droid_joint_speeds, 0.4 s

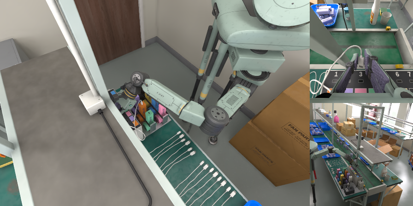R joints 33 102 87 91 122 82 -78, 436 -669 213, 46 -54 -71, -76 -65 0, 16. Torso joints 616. Base. Camera 831 -431 928, -57 -4 -82, -8 100 0

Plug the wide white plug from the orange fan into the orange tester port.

[0.00, -0.03, 0.03, 0.02, 0.03, -0.02, -0.03, 1.00, 0.000, 0.000, 0.000, 0.000]
